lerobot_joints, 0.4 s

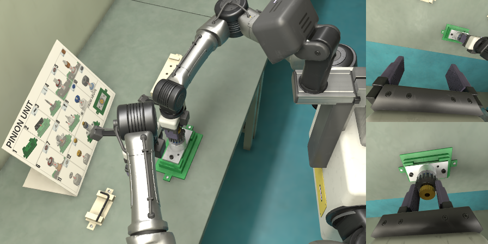R joints 73 52 -87 114 76 -85 -103, 462 -236 148, 0 0 -100, -25 -97 0, 38. L joints 99 19 -78 97 98 -99 -117, 492 6 399, 4 -8 -100, -29 -96 6, 94. Torso joints 451. Base. Camera 319 497 1285, 9 -55 -83, -100 -6 -6
{"right_j1.pos": 73.0, "right_j2.pos": 51.7, "right_j3.pos": -86.7, "right_j4.pos": 113.8, "right_j5.pos": 76.5, "right_j6.pos": -85.2, "right_j7.pos": -103.0, "right_grip.pos": 40, "left_j1.pos": 98.6, "left_j2.pos": 18.6, "left_j3.pos": -78.1, "left_j4.pos": 96.6, "left_j5.pos": 98.4, "left_j6.pos": -98.8, "left_j7.pos": -116.8, "left_grip.pos": 100, "t1.pos": 451.3, "forward.pos": 0.0, "left.pos": 0.0, "turn_left.pos": 0.0}

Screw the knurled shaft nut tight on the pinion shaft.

{"right_j1.pos": 75.4, "right_j2.pos": 51.4, "right_j3.pos": -89.8, "right_j4.pos": 113.9, "right_j5.pos": 77.1, "right_j6.pos": -83.6, "right_j7.pos": -145.1, "right_grip.pos": 0, "left_j1.pos": 98.5, "left_j2.pos": 18.6, "left_j3.pos": -78.1, "left_j4.pos": 96.7, "left_j5.pos": 98.3, "left_j6.pos": -98.7, "left_j7.pos": -116.8, "left_grip.pos": 100, "t1.pos": 452.5, "forward.pos": 0.0, "left.pos": 0.0, "turn_left.pos": 0.0}
